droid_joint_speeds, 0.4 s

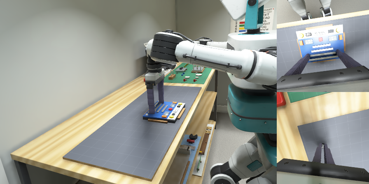R joints 87 59 -80 92 88 -97 -27, 490 -352 27, 0 0 -100, -86 50 -1, 11. L joints 106 7 -102 85 -73 82 -114, 448 -20 40, 0 0 -100, 15 99 0, 120. Torso joints 232. Base. Camera 258 874 408, 28 -91 -31, -96 -27 -8

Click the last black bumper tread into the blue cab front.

[0.05, -0.01, 0.03, 0.00, 0.02, -0.07, 0.00, 1.00, 0.05, 0.01, 0.04, -0.01, 0.04, 0.05, -0.01, 0.06, 0.000, 0.000, 0.000, 0.000]
